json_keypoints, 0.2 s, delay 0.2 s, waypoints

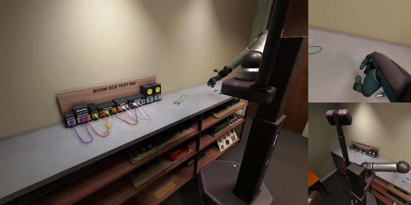R 497 -289 91, 12 32 -94, 93 -37 0, 10, tips 18 29 107, 17 65 108, 6 43 74, -10 40 66, -22 40 59. Base. Camera -300 990 515, 75 -54 -38, -59 -81 -3
{"arm": {"points": [482.5, -327.0, 204.0, 483.4, -283.3, 91.2, 511.3, -294.5, 91.1], "thumb": [17.7, 29.1, 106.6], "index": [17.5, 64.8, 107.9], "middle": [6.5, 43.3, 74.5], "ring": [-9.8, 40.3, 66.1], "little": [-21.6, 39.6, 59.1]}, "base": [0.0, 0.0, 0.000]}

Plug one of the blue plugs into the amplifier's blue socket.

{"arm": {"points": [471.3, -403.4, 192.1, 463.1, -360.4, 79.4, 492.7, -365.5, 79.3], "thumb": [17.7, 28.8, 106.3], "index": [17.1, 65.4, 107.9], "middle": [5.7, 43.5, 74.5], "ring": [-9.9, 40.3, 66.2], "little": [-21.4, 39.6, 59.1]}, "base": [0.0, 0.1, 0.000]}
